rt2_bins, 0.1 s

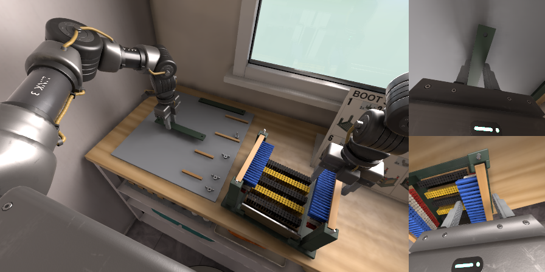R 479 -189 151, 0 0 -100, -16 -99 0, 68. L 604 381 44, 0 0 -100, 100 -8 0, 29. Base. Camera 123 30 630, 61 25 -76, 38 -93 0

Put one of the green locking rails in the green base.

0 127 128 137 128 128 128 97 125 115 141 128 127 111 254 128 128 128
